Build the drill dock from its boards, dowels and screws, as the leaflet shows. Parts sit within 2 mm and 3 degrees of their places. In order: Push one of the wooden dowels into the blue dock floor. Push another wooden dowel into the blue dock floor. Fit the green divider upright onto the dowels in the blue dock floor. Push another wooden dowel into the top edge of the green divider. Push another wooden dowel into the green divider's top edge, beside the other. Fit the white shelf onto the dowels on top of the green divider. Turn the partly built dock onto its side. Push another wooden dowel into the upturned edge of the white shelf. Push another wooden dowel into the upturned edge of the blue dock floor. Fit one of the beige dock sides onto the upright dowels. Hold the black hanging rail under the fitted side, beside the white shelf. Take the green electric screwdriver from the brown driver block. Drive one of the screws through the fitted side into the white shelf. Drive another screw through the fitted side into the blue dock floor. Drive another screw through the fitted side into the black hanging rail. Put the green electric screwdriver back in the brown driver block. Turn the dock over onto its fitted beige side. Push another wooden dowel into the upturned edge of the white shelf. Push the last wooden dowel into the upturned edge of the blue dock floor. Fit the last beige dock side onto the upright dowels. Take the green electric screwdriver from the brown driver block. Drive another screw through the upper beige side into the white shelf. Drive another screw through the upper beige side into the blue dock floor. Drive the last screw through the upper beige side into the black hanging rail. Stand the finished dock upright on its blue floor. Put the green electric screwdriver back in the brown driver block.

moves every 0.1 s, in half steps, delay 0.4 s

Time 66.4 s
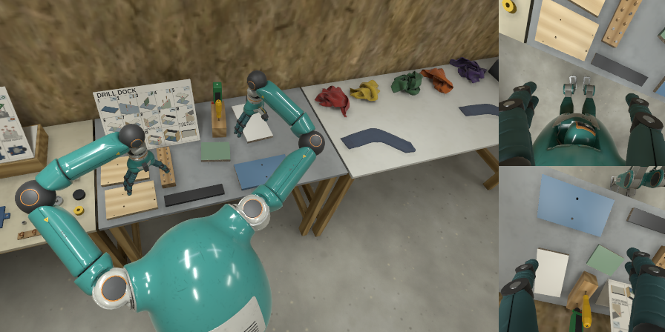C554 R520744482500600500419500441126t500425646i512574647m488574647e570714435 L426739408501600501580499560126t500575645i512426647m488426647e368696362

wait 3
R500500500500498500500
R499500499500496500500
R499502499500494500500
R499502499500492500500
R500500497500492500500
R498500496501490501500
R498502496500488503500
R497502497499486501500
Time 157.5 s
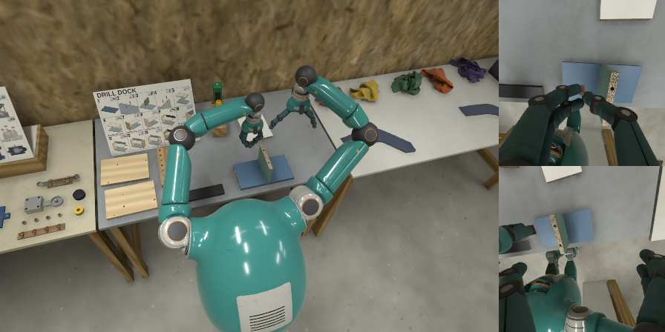C554 R558730470499600494598502517126t500412637i512587638m488587639e617706441 L521760472500600499596500528000t500509645i512491647m488497645e457717437

Rt500495497 L505502497503500503500
Rt500494496
Rt500493496
R496502502t500492495
R495508503e497506503 Le512498495
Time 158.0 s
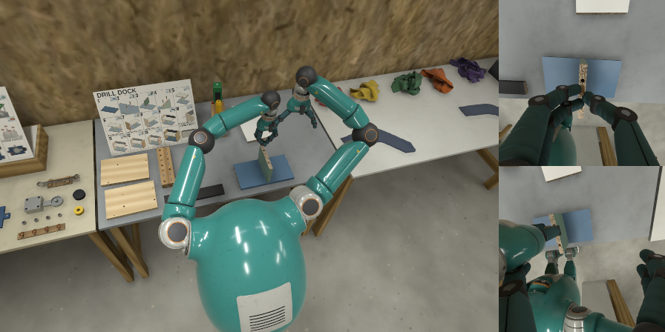C554 R559730470499600494598502518126t500416640i512587638m488587639e618707441 L534759474503600498596498529000t500509645i512491647m488497645e472718435

R495510503t500493495e496510504
R496508502t500493496e497508503
Rt500494496e499504501
R496500502500502500500
hold
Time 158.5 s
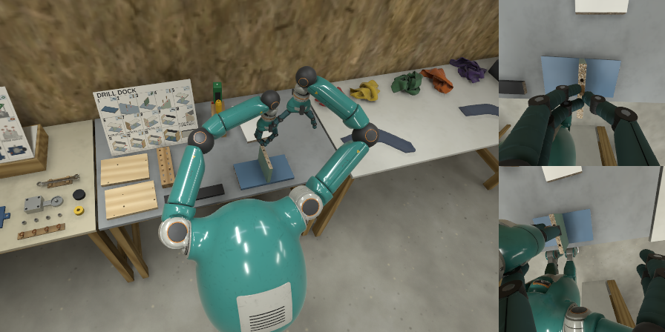C554 R559731470499600494598502519126t500413638i512587638m488587639e618707441 L534759474503600498596497529000t500509645i512491647m488497645e471718435

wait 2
R496502502t500496497 L503502497
Re500494500 Le508492497
Re501488499 L501504499e507488498
R497502503e504482498 Le505484497
Re505480497 Le504484498
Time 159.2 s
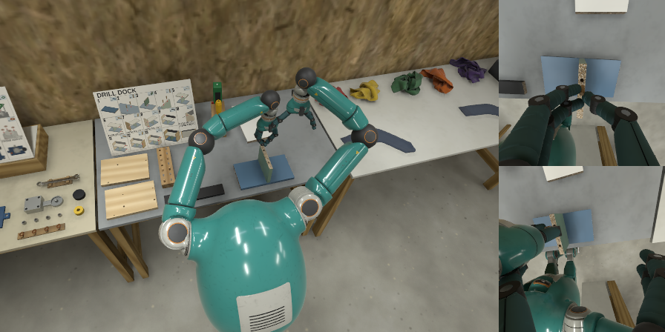C554 R559731470498600494598503519126t500411637i512587638m488587639e618709442 L535759474503600498596497529000t500509645i512491647m488497645e472718435

Rt500496498e508474494 L501504496e504482498
Re508472494 Le503478500
R496502502t500497498e508468494 Le501476499
Re508464491 Le503474497
Rt500498498e505464491 Le504474496
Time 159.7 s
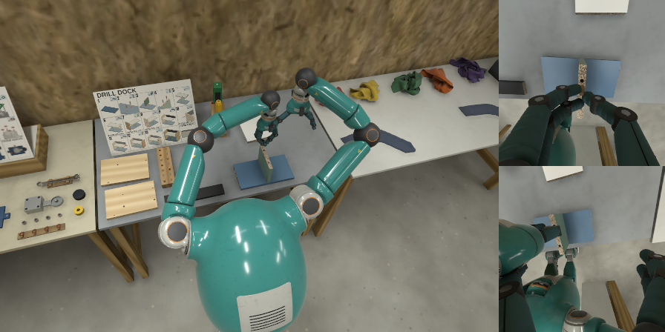C554 R559732470499600495598502519126t500411637i512587638m488587639e619706441 L535759474503600498596498529000t500509645i512491647m488497645e471716435

Re505466491 Le505476497
Rt500497498e504464493 Le507476495
R497500503e504460490 Le509474492
Re502460491 L503502497e511476491
R497500500e501468493 Le509482492
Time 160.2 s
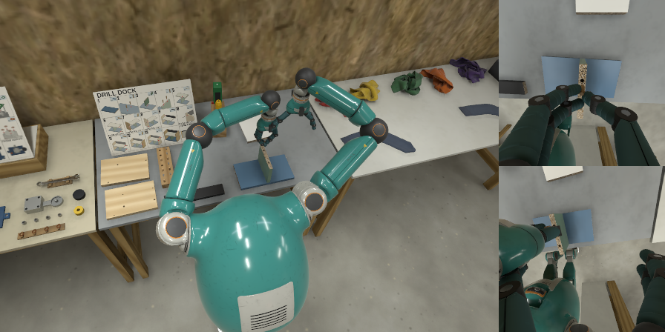C554 R558732470499600494598502519126t500412637i512587638m488587639e621697438 L534759474503600498596498529000t500509645i512491647m488497645e470710435

Rt500497499e500478494 L501502496
R497500503 L501504496
R497498503t500498499
hold
hold
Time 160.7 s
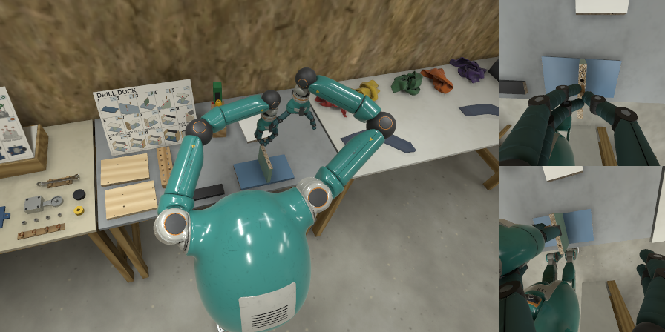C554 R558731470498600495598503519126t500412637i512587638m488587639e623687435 L535759474503600499596498529000t500509645i512491647m488497645e471704434

hold
hold
R499496501 L501496496
R499494501t500498498e497508503 Le504498498
Re496520507 Le503506503
Re495532512 Le502512504
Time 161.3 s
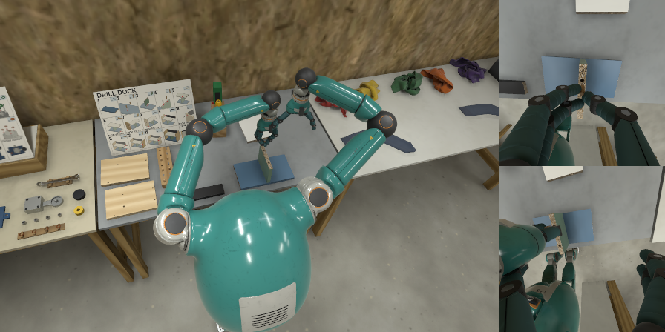C554 R558732470499600494598502519126t500412638i512587638m488587639e623687435 L535759474502600498596498529000t500509645i512491647m488497645e471704434

Re495534512 L501496499e504512501
R496496502e492534512 Le506516503
Rt500497498e492530509 L501498496e507516501
R496498502e492524509 Le506510500
Re493516507 Le508506500
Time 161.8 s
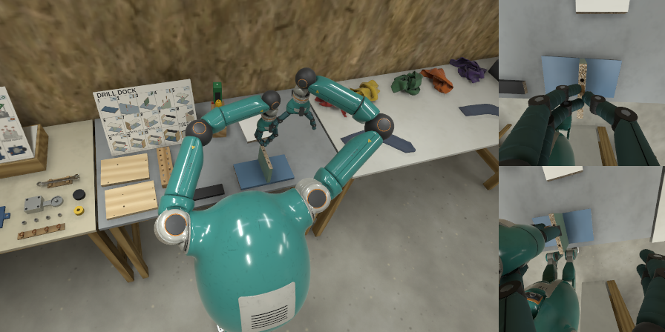C554 R559732470499600494598502519126t500412637i512587638m488587639e622691436 L535759474503600498596498529000t500509645i512491647m488497645e470706434

L503500497
hold
L501500499
hold
hold
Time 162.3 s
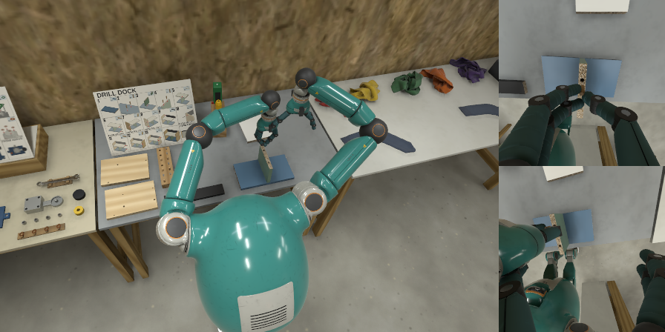C554 R558732470499600495598502519126t500412637i512587638m488587639e621699439 L535759474503600498596498529000t500509645i512491647m488497645e470711435

L501504496
L503512497
Rt500496498 L503514497
R497498503 L503512497
hold
hold
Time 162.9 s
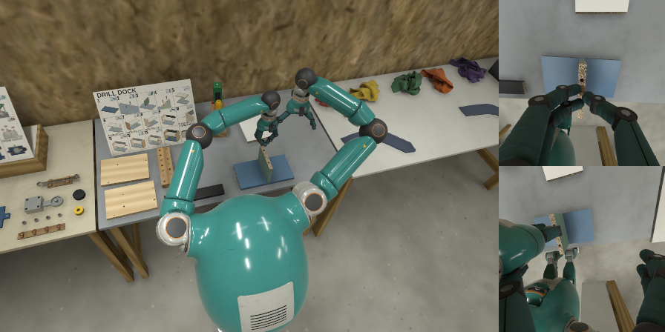C554 R558732470499600494598502519126t500413638i512587638m488587639e621699439 L535759474503600498596498529000t500509645i512491647m488497645e470711435

Rt500495496
hold
hold
Rt500494496
hold
Rt500494496
Rt500494496
Rt500493496
Rt500493495 L501508496
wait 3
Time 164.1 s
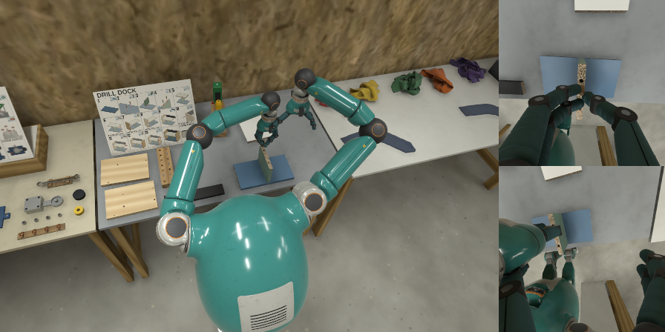C554 R559732470500600494598501519126t500412638i512587638m488587639e621699439 L535760474503600498596498529000t500509645i512491647m488497645e470712436

hold
R515506511
R535518518502500504500e525534496
R558532528503500503500e536548489 L501506499505500507500
R574542534501500501500t500499500
R578546532501498501500t500503503
R578548532504496501500t500506504 L499500499
R578548532506494500500
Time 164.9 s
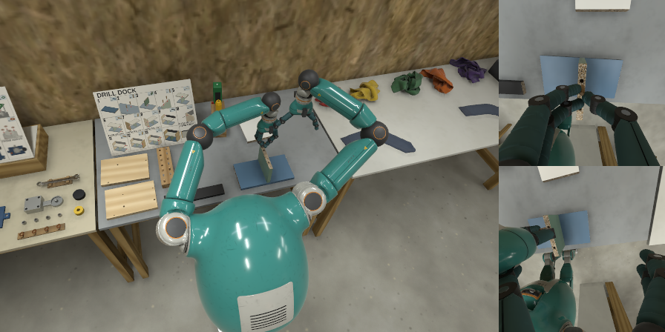C554 R564735472499600496598502521126t500407633i512587638m488587639e623702438 L535761473502600498596499529000t500509645i512491647m488497645e471712436

R577546531
R571542529503496500500
R561536525503496500500t500501501
R545526519
R531518514501498499500
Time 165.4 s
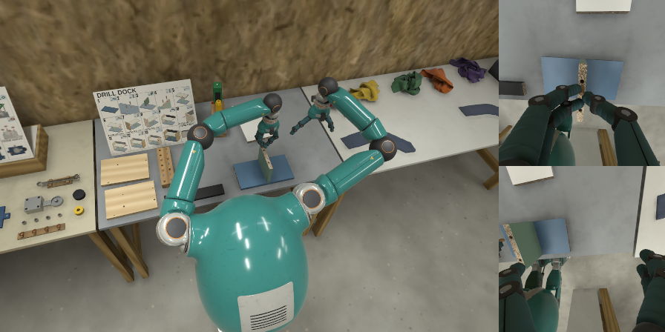C554 R585748481498600498597502524126t500411637i512587638m488587639e633713431 L535762473500600500596500529000t500509645i512491647m488497645e471712435

R516510506
hold
hold
hold
L500504500
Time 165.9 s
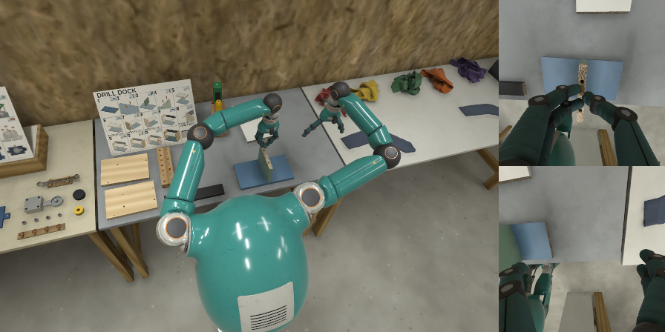C554 R598755487498600499596502527126t500412638i512587638m488587639e637717426 L535762473500600500596500529000t500509645i512491647m488497645e471712435

L500510500
L499518499
L499522499
L500518500
L500510500
L500504500
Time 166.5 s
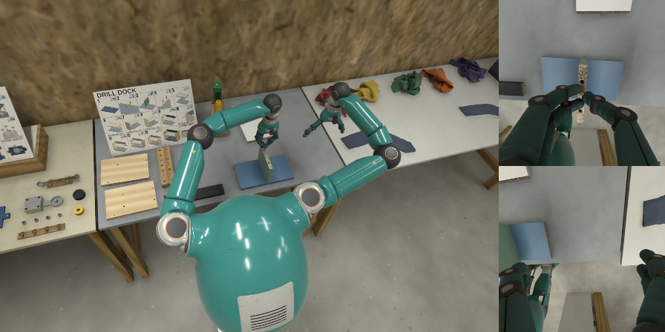C554 R598755487498600499596502527126t500412638i512587638m488587639e638717426 L535763473500600500596500529000t500509645i512491647m488497645e471713436

hold
hold
L499502501
L500506503
L500512500
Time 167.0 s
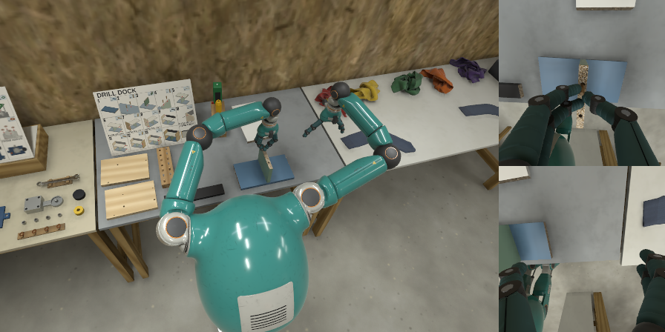C554 R598755487498600499596502527126t500412638i512587638m488587639e638717426 L535766473500600500596500529000t500509645i512491647m488497645e470714436

L501514499
L500510500
L500510500
hold
hold
hold
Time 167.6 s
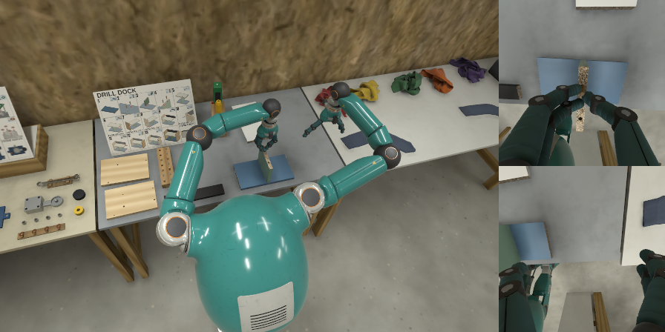C554 R598755487498600499596502527126t500412638i512587638m488587639e638717426 L535768473500600500596500529000t500509645i512492647m488497645e470715437

Lt500499500i500503499
Lt500501500i500501500
Lt500502500i500498500m500498500
Lt500503500i500497500m500497500
Lt500503500i500496500m500495500
Lt500508500i500492500m500489501
Lt500512500i500488500m500484501
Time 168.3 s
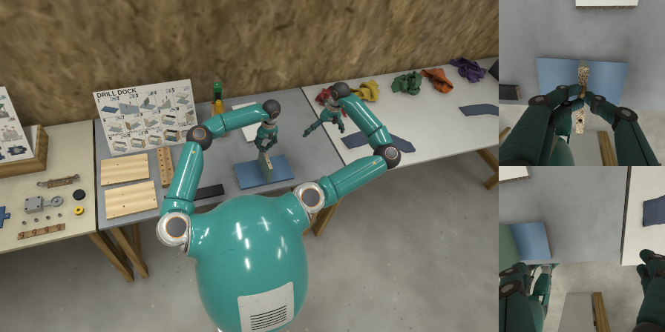C554 R598755487498600499596502527126t500412638i512587638m488587639e638717426 L535769473500600500596500529000t500510646i512491647m488497645e470716437

Lm500486501
hold
hold
hold
Lm500499500
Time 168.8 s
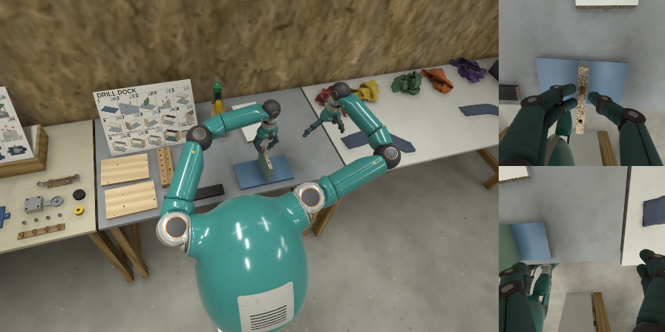C554 R598755487498600499596502527126t500412638i512587638m488587639e638717426 L535769473500600500596500529021t500520646i512481647m488484646e470716437

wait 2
L499512501t500506500i500494500m500494500
L497528506
L499542507
L499552507
L500558503m500499500
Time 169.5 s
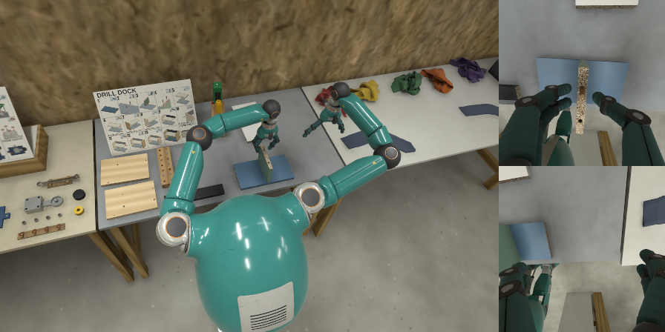C554 R598755487498600499596502527126t500412638i512587638m488587639e638717426 L535770473500600500596500529030t500524645i512477647m488477646e470716437

L500556500
L499556501
L500554500
L500544500
L500534500
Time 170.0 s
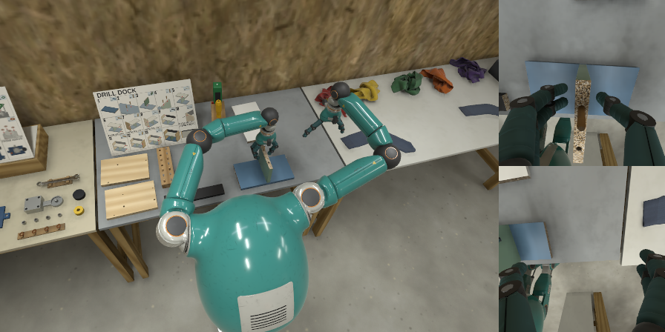C554 R598755487498600499596502527126t500412638i512587638m488587639e638717426 L535783475500600499596500529042t500530646i512471647m488472646e469722439

L499530499
L499534499
L499536499
L499538499
L499536499
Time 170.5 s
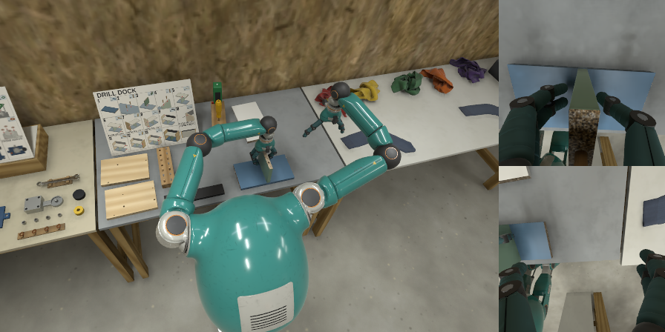C554 R598755487498600499596502527126t500412638i512587638m488587639e638717426 L535793475501600500596499529042t500530646i512471647m488472646e469728440

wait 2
L499536499
L499542499
L497542497
L497542497
hold
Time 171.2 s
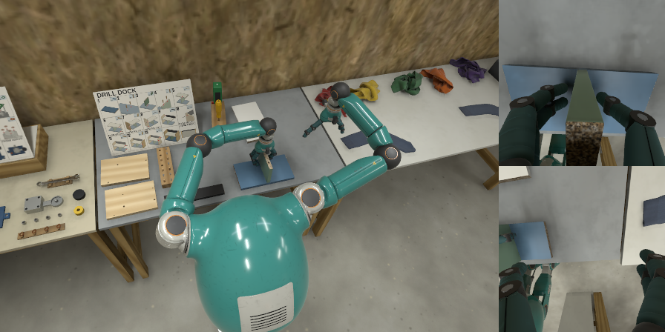C554 R598755486498600499596502527126t500412638i512587638m488587639e638717426 L535795475501600501596499529042t500530646i512471647m488472646e469730440

hold
hold
L497542497
hold
L497542497
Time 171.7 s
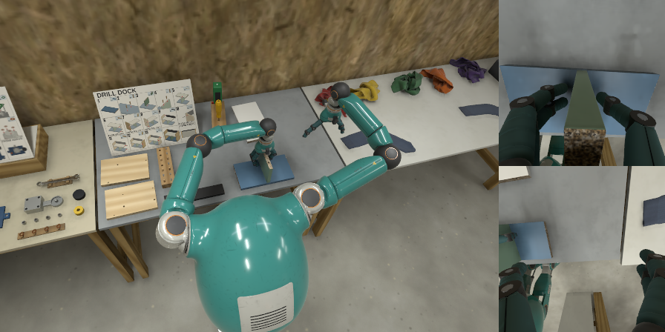C554 R598755486498600499596502527126t500412638i512587638m488587639e638717426 L535796475501600501596498529042t500530646i512471647m488472646e469730440

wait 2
L497516497t500492500i500509500m500508500
L497484497t500488500i500513500m500512500
L500440500t500488500i500513500m500512500
R500498500 L500396500t500495498i500504498m500503499
L499380501t500481492i500515494m500515495
L495386506t500497499i500503499m500502499
L479404521t500483493i500515495m500514495
L460422536t500473483i500524488m500522489
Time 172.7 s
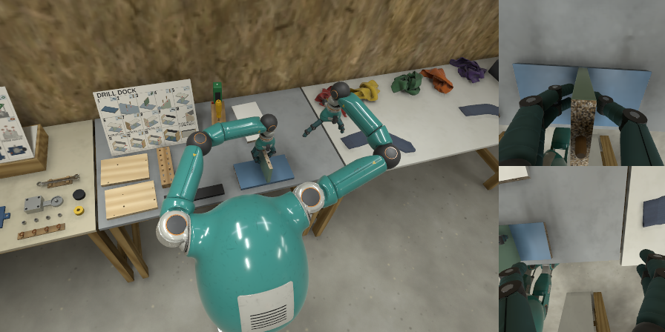C554 R598755487498600499596502527126t500412638i512587638m488587639e638717426 L535787475500600500596500529019t500519646i512483647m488482647e469727440

L433438542t500469478i500527485m500526486
L412450542t500513507i500490505m500491505
L397470528
L387488512
L385504496501502501500e388494493
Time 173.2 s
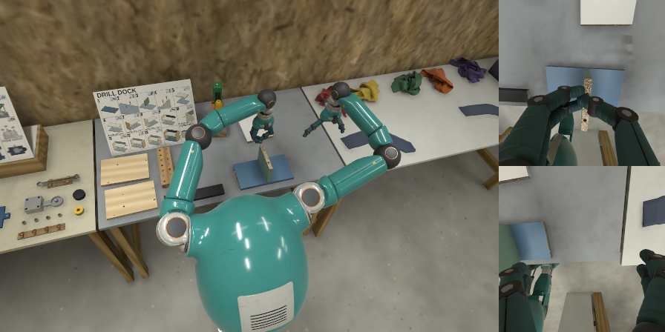C554 R598755487498600499596502527126t500412638i512587638m488587639e638717426 L528760480500600500596500529000t500500637i512498641m488497641e469714436

L386516484e383496484
L391526472
L393534466i500499500
L396536460497500500500
L400538456
